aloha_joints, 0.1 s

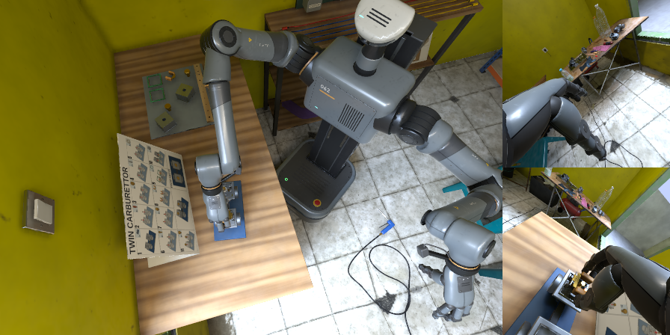R joints 118 55 -125 102 119 -19 3, 629 -83 129, 0 0 -100, 68 74 0, 43, tips 17 16 123, 26 75 125, 6 76 124, -13 42 56. L joints -15 71 34 130 51 -103 65, 423 509 238, 1 0 -100, -64 -77 0, 96, tips 17 13 122, 29 -106 123, 6 -107 125, -18 -107 121. Torso joints 606. Base. Camera 710 148 1064, -27 -28 -92, -66 75 -3
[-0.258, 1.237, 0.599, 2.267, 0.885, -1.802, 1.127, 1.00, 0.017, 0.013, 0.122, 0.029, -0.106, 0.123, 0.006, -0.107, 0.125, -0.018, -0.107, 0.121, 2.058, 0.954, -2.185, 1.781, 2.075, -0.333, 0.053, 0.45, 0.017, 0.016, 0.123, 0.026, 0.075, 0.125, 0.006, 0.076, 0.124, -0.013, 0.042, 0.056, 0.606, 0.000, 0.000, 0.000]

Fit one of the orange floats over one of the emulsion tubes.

[-0.258, 1.237, 0.598, 2.266, 0.885, -1.802, 1.126, 1.00, 0.017, 0.013, 0.122, 0.029, -0.106, 0.123, 0.006, -0.107, 0.125, -0.018, -0.107, 0.121, 2.056, 0.946, -2.191, 1.776, 2.072, -0.326, 0.061, 0.29, 0.017, 0.024, 0.123, 0.026, 0.071, 0.124, 0.006, 0.072, 0.123, -0.013, 0.041, 0.057, 0.606, 0.000, 0.000, 0.000]
